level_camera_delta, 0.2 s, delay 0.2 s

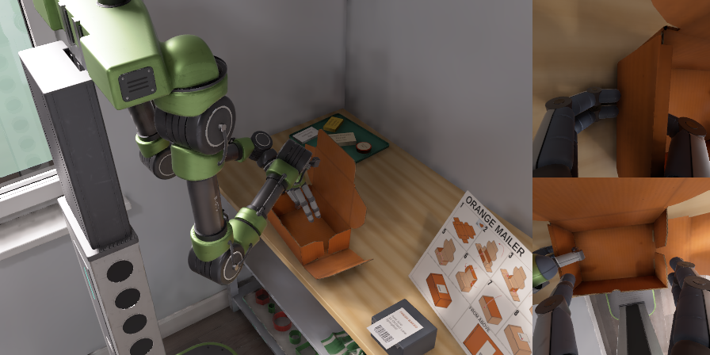R 37 1140 1386, 22 97 10, 41 0 -91, 126, tips 0 -75 145, 12 74 147, -12 74 147. L 26 1287 1534, 41 91 -12, 34 -27 -90, 8, tips 0 16 129, 12 -9 130, -12 -10 130. Base. Camera 1296, -4 60 80, 100 6 0

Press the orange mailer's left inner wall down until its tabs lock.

R509501488502499499497t500508500i500492500m500492500 L499499500503499499492t500497499i500502500m500501500 B500500500
